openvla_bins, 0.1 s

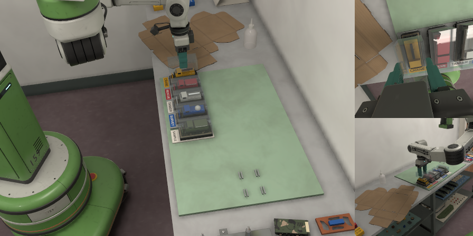R 19 -213 1372, 8 70 71, 12 70 -71, 47. Base. Camera 935, -8 -70 -71

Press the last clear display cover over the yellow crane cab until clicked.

128 130 130 128 128 128 99 128 128 128
